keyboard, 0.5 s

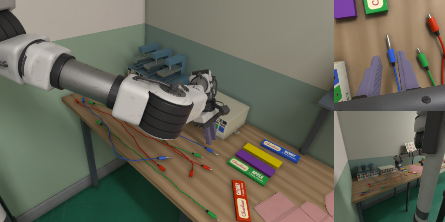R 197 570 645, 27 94 -22, -64 1 -77, 23. Base. Camera 631, 4 58 82, 100 -6 0

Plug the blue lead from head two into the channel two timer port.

> a2 f30 w1
